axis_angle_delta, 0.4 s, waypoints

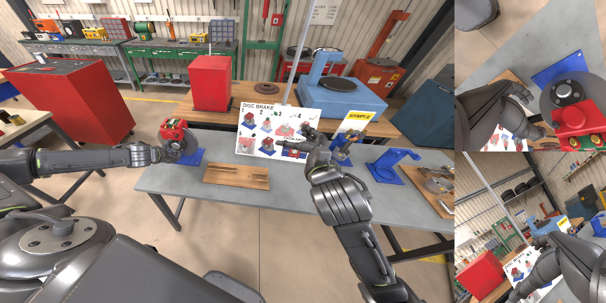R 488 -10 1193, 57 79 -23, 82 -56 9, 81, tips 13 -10 103, 18 89 104, 3 90 105, -11 90 102, -24 88 86. L 474 428 995, 96 25 -12, 3 36 93, 52, tips 13 -6 105, 20 -70 105, 5 -71 105, -8 -34 55, -18 -33 50. Base. Camera 126 33 1458, 64 27 -72, 38 -92 0

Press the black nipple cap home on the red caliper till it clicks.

right position: 0.2 0.0 -0.1; rotation: -0.19 0.98 -0.04 0.2
left position: -3.2 -2.6 2.0; rotation: -0.26 0.97 -0.03 16.3; gripper: 5.1; thumb: 0.0 -0.2 0.0; index: 0.0 0.0 0.0; middle: 0.0 0.0 0.0; ring: 0.0 0.0 0.0; little: 0.1 0.0 -0.1
base: 0.0 0.0 0.0
